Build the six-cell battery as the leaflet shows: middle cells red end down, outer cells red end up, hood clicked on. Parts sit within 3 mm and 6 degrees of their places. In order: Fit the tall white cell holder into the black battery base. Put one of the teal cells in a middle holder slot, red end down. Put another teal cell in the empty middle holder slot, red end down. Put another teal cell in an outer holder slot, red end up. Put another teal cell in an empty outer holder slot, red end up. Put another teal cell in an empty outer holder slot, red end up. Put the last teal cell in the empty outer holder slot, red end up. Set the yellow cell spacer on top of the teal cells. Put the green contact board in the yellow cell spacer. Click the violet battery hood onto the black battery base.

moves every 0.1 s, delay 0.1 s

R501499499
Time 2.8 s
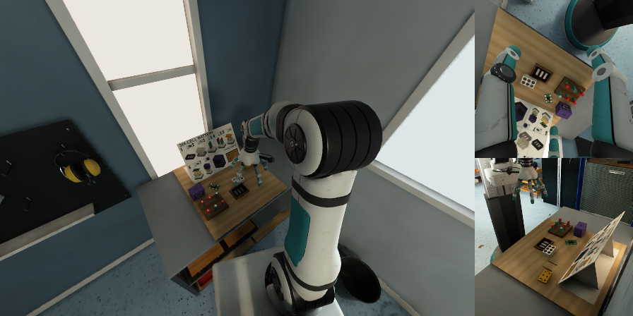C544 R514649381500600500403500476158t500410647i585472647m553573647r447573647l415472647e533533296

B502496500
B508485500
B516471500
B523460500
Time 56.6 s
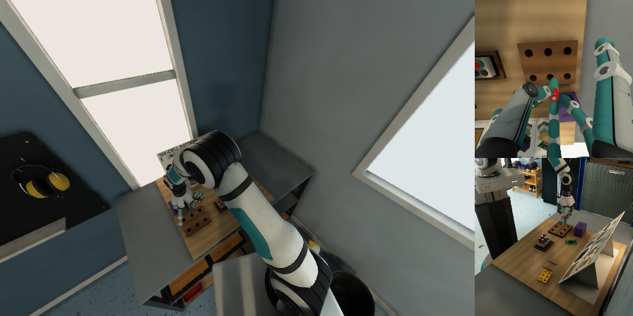C544 R435695358499600500406499533014t500486646i597469642m509512646r491513646l401468640e488559312

R544492523500494499500i497501501
R544492523500493499500i497501501
R544493523500493500500i497501501
R544493523500494500500i496501502
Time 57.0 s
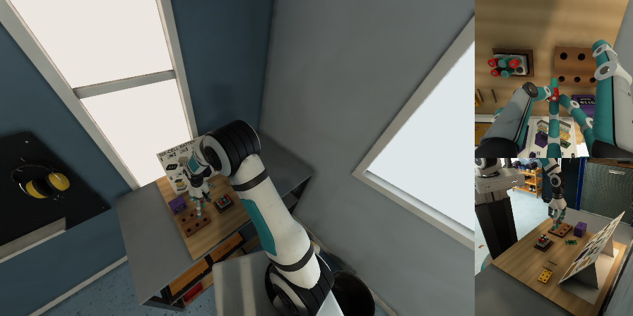C544 R456691370499600499402499522013t500486646i592470644m509512646r491512646l404469642e501553317

R541495521500495499500
R537497519501495499500
R526502513501496500500
R515504506500498500500
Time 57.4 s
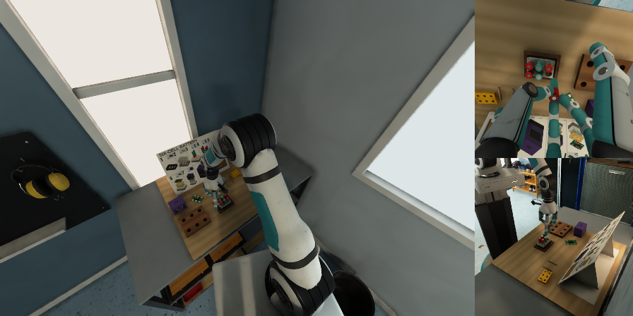C544 R471691378499600500401499515013t500486646i589471645m509512646r491512646l404469642e507552320

R506503502
R502500500
hold
hold
hold
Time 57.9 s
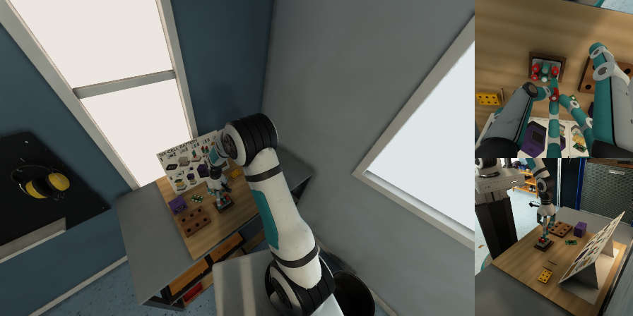C544 R472692379500600499401500514013t500486646i589471645m509512646r491512646l404469642e508552321

R501507500501500501500
R501516500
R501520499501500501500
R501521499
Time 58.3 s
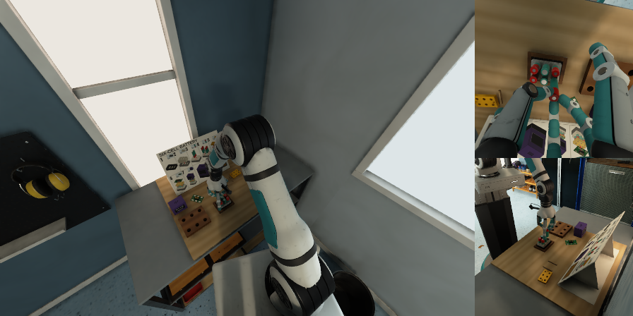C544 R472698379499600500401499514013t500486646i589471645m509512646r491512646l404469642e506555324

R501520499
R501519499
R501517499
R501514499
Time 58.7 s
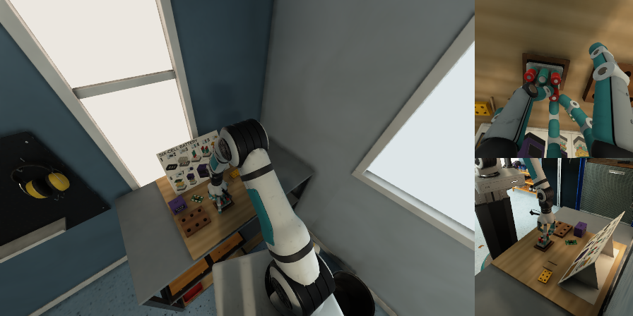C544 R472707379499600500401499514013t500486646i589471645m509512646r491512646l404469642e504561328

R501507499
R501501499
hold
Rr507490493
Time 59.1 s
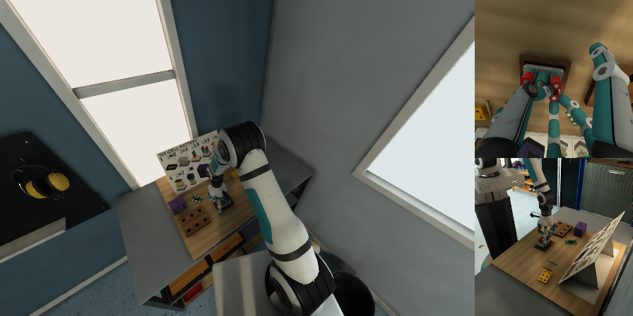C544 R472709378498600501401498514013t500486646i589471645m509512646r491512646l404469642e503562329

R501499500500499500500t500509495m495494496r506492495
R501499500500498500500t500503499m498498499r502497499
R501499499500498500500t500499500m500501500r500501500
R501498499500498500500r500501500
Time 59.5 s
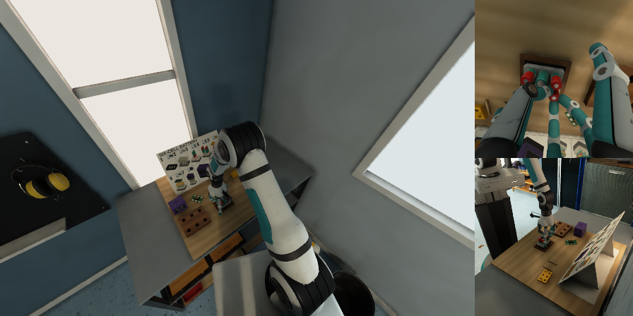C544 R472709379499600501401499512015t500485647i589471645m509513647r491513647l404469642e503562329

Rt500499499m501501499r500501499
Rr499501499
Rt500498500m501501500
Rm501501500r499501500
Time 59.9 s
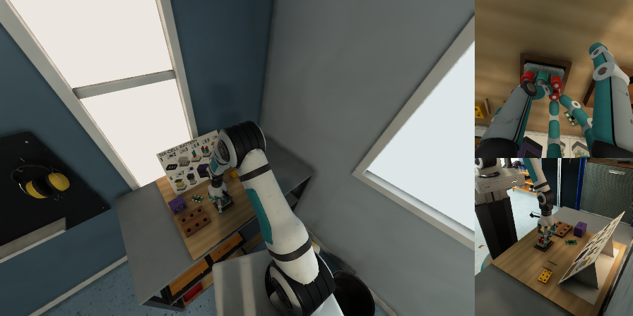C544 R472709379499600500401499511018t500484646i589471645m510514646r490514646l404469642e503562329

R502493499t500499500
R502486500500501500500t500499500
R506481512500505500500t500495500i507498497m502503500r497504500l495499497
R512480528500510500500t500492500i513496492m504506500r495506500l491497494
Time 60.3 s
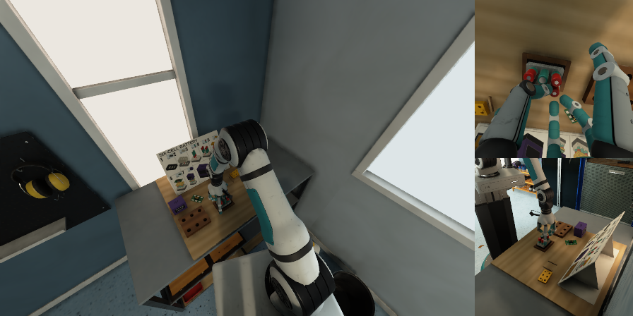C544 R473704381499600501401499514021t500482646i590470645m511515646r489515646l403468642e505560328

R517488540500514500500t500489500i515495491m506509500r493509500
R519498546500515500500t500488500i513496491m507510500r493510500l495498496
R519505549499515500500t500488501i512496491m508510501r493510501l492497493
R520508550500515500500t500488501m508510501r493510501l492497493
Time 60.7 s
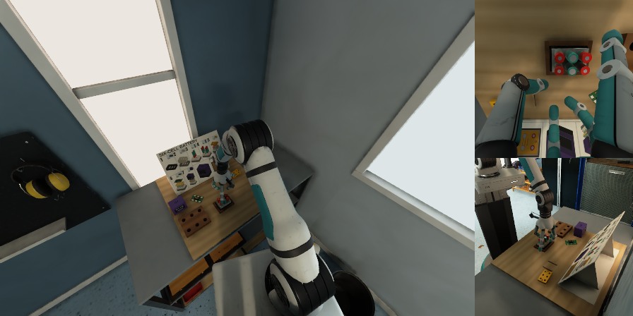C544 R480702400499600500407499535047t500468646i607465634m518525646r482526646l396466637e510566335

R520509549500515500500t500490500i506498495m506509500r494508500l492498493
R520509548500515500500m504506500l494498494
R520510548501515500500l496499496
R520511548501515499500
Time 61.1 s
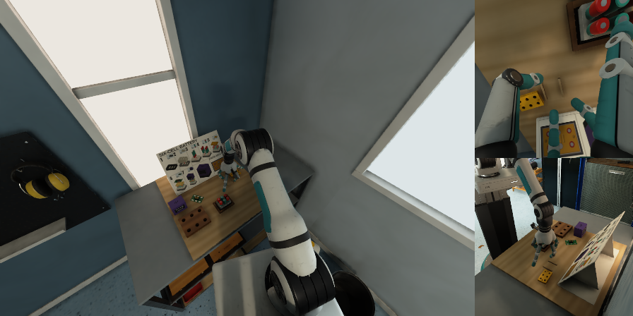C544 R487706419499600499416500554066t500458647i612464630m524533646r476533646l390464632e513577343

R518513546500514499500r499501500l498499498
R516517541501513500500
R512518528501510500500
R507515514501507500500l496499496
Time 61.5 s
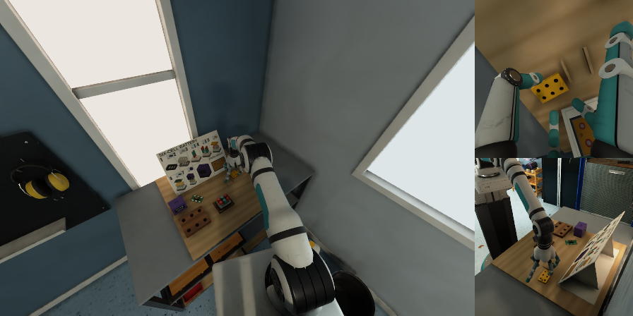C545 R494713438500600499428501570068t500458646i612464630m525534647r476534646l391464632e517597352

R503508505
R501502500501501500500
hold
hold
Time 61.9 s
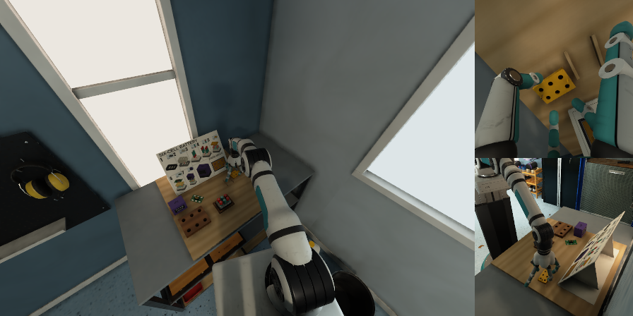C544 R495716441500600499432501573068t500458646i612464630m525534647r475534646l390464632e518605354

hold
R500506499
R500513499t500501500m499499500r501499500l497499497
R500516499t500505500m497496500r503496500
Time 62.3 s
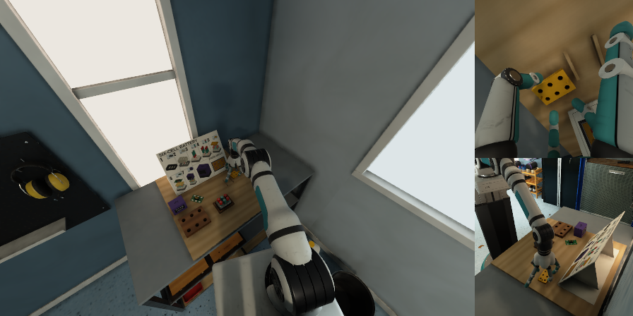C544 R495720441500600499432501573068t500458646i612464630m524534647r476534646l390464632e517608354

R501512500t500508500m495493500r505493500
R501507499t500505500m500499500r502497500
Rt500504499i500500499m498497499r502497499l498499498
Rt500501500i501500499m499499500r500499500l497499497
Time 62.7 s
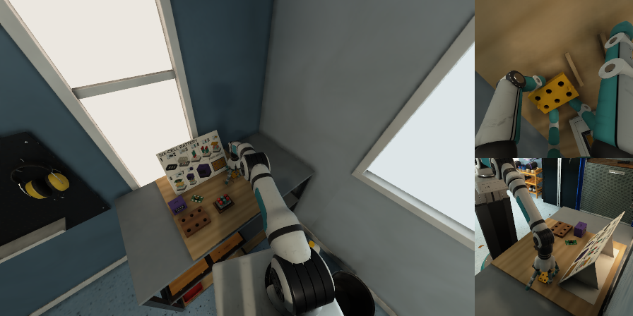C545 R495723441500600499432500573056t500465646i611464631m522530646r479529646l390464632e517611354

Rt500504500m497496500r502497500
hold
Rt500501500m499499500r501499500
R501498498t500503499m499498499r501499499l498499498
R501493497t500506497i499500501m497495498r502496498l501500500
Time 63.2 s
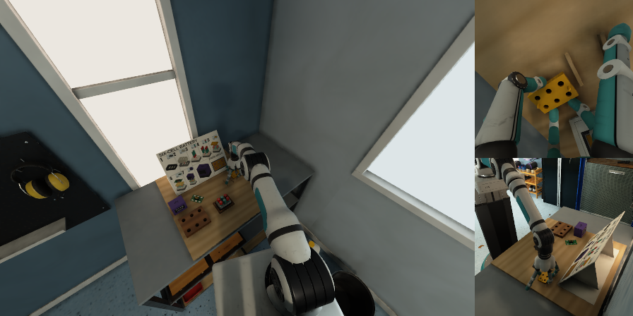C544 R495723441500600500432500573052t500466647i610464632m520528647r480528646l390464632e517611354

R500487494t500509496i496501504m496494497r504494497l504502504
R496481482500501500500t500508497i493502505r503495498l506502505
R492478468500502500500i493502506m497493497r503494498l505502504
R489478459500502500500i494502505m497493498l505502504
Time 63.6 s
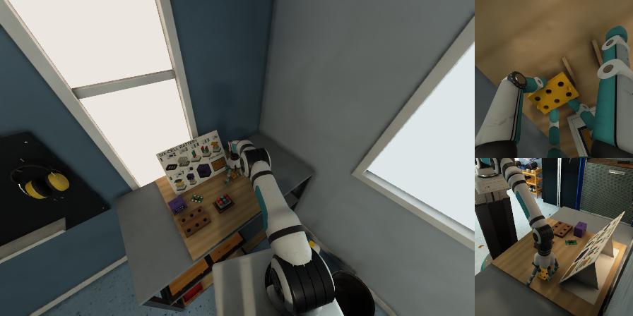C545 R494718435500600500432500574050t500468646i605466636m519527646r481527646l395466636e516596351

R488480455500502500500t500508497i494502504m498494498l504501503
R487482453499502500500l504501503
R487483453499502500500i498501501l502501501
R488484453499502500500
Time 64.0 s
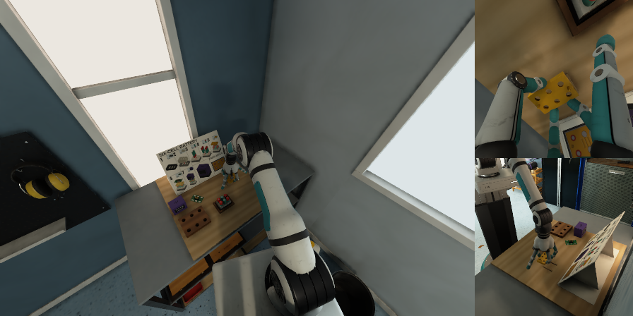C544 R488709416500600500435500576050t500467646i596469643m519527646r481527645l400467640e513576343

R488483453499502500500
R488484453499502500500
R488486453499502501500r501494498
R488490455499502501500
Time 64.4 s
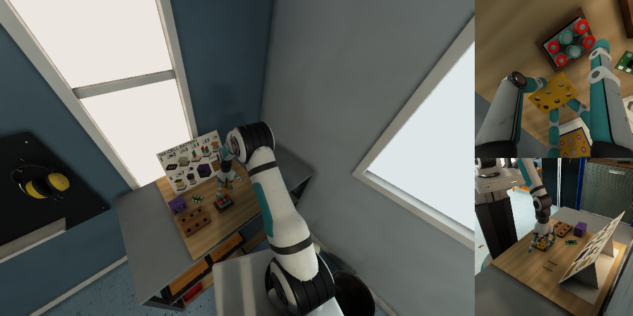C544 R482703396500600500437500578050t500467646i595469643m519527646r481527645l405469643e510562332

R489495460499502500500
R493503473
R498508487m499493498
R500507495
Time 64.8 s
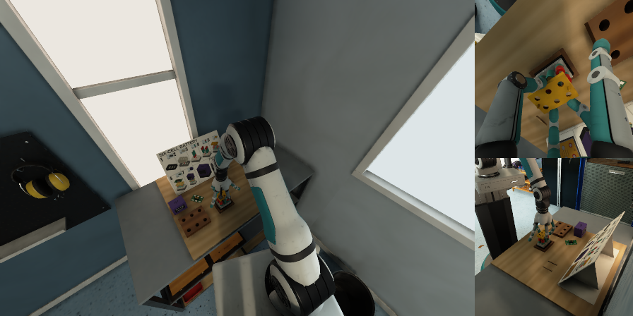C544 R478702382500600499439500579050t500467646i595469643m519527646r481527645l405469643e508558328

hold
hold
hold
hold
R501503500500501500500
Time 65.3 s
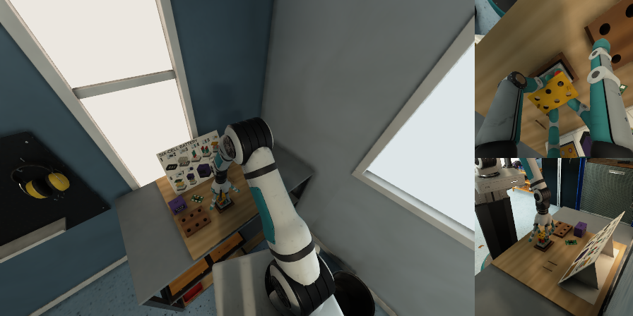C544 R478704381500600499439501579050t500467646i595469643m519527646r481527645l405469643e507559328

R501508500
R501510499
R501509499
R501505499
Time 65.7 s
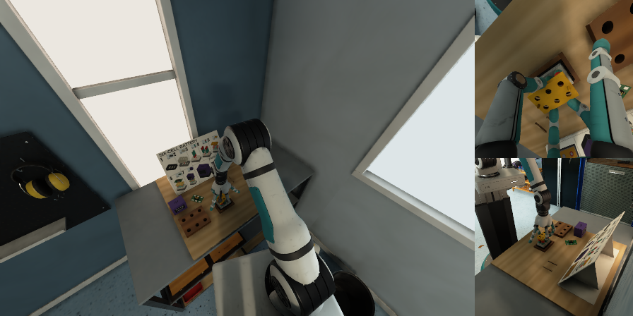C544 R478707381500600499440501580050t500467646i595469643m519527646r481527645l405469643e506562330

R501500499500500500500
R502499499r501494499
hold
hold
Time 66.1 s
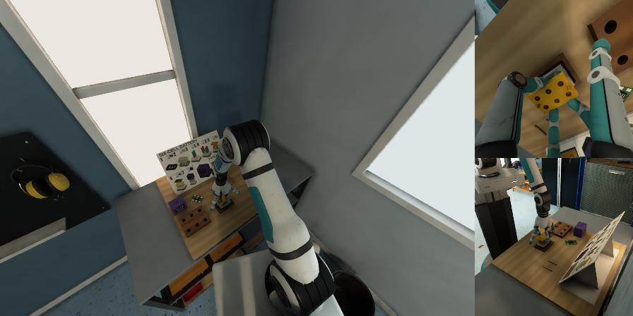C544 R478708381500600499440501580050t500467646i595469643m519527646r481527646l405469643e506562330

hold
R501498500t500504498i503499498m499497499r500497499l498499499
Rt500501500i501500500m500499500r500500499l499500500
Rt500499500m500501500r500501500
Rm501501500r499501500
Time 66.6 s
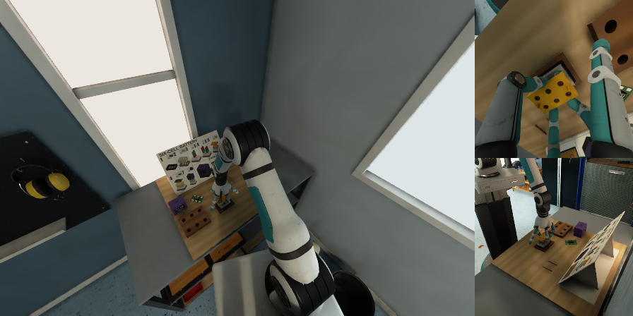C544 R478708381500600499440501580052t500466646i595469643m519527646r480527646l405470643e506562330

Rt500499500m501501500
Rt500499500m501501500r499501500l498499499
Rt500497500i503499498m502502500r498502500l496498497
hold
